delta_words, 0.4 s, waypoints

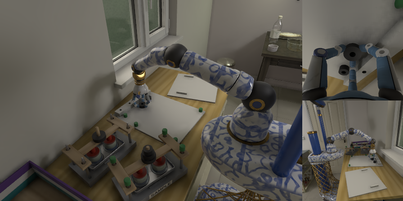R -90 715 978, 1 100 -1, -81 1 59, 39, tips 0 -27 146, 23 13 146, -25 15 146. Base. Camera 744, -3 58 82, 100 5 0

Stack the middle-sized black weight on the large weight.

R left 44 up 97 near 100 cw 1 close 15t500512495i485493494m515490494 B500500500
